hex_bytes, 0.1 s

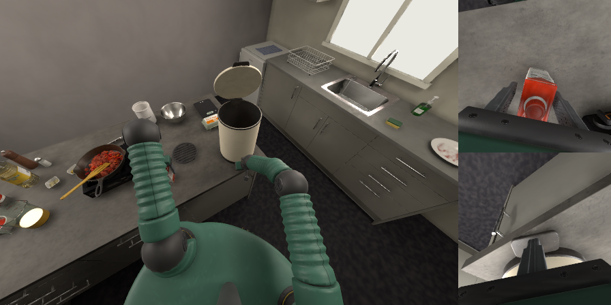R 87 878 510, -7 91 41, -99 0 -17, 0. L -374 825 440, 1 100 0, -99 1 -15, 70. Base. Head 23 54. Camera 1808, 0 81 58, 100 0 0

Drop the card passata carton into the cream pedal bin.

800800800800800800FFF8058028328008008006AF800800800800800
